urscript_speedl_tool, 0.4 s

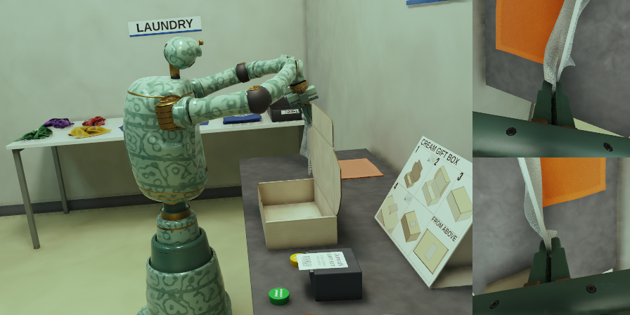R 261 375 1779, 28 96 0, 96 -28 2, 3. L 256 374 1982, 28 96 0, -96 28 -1, 3. Base. Camera 638, -2 27 96, 100 8 0

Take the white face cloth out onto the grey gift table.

speedl(in_tool([0.001, -0.052, 0.041, -0.06, -0.02, 0.02]), a=5) # right
rq_move(254) # right
speedl(in_tool([0.000, 0.052, 0.040, 0.03, -0.02, -0.01]), a=5) # left
rq_move(254) # left
set_base([0.000, 0.000, 0.000])
